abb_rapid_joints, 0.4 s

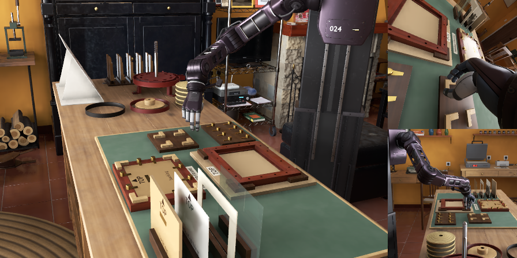R joints -41 45 30 100 65 -47 -23, 273 -455 80, -8 -1 -100, 99 7 -8, 23, tips 13 22 104, 20 57 106, 5 57 105, -8 34 56, -18 33 50. Torso joints 852. Base. Camera 1566 -136 568, -91 -23 -35, -25 97 2
MoveAbsJ [-40.8,44.7,29.6,99.9,65.3,-47.0,-23.2], vmax, fine, tool0;
g_MoveTo 22.9;
Set_thumb [12.6,21.5,104.4];
Set_index [20.0,56.9,105.6];
Set_middle [5.1,57.2,105.2];
Set_ring [-8.2,33.8,56.0];
Set_little [-18.0,33.0,50.3];
Set_torso [851.5];
Set_base [0.0,0.0,0.0];

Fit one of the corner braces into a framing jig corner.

MoveAbsJ [-27.3,34.9,32.1,98.9,33.8,-55.3,13.9], vmax, fine, tool0;
g_MoveTo 23.0;
Set_thumb [12.8,21.9,104.5];
Set_index [19.5,56.3,105.1];
Set_middle [5.1,57.3,105.2];
Set_ring [-8.3,34.6,55.3];
Set_little [-17.6,33.1,49.9];
Set_base [0.1,0.0,0.0];
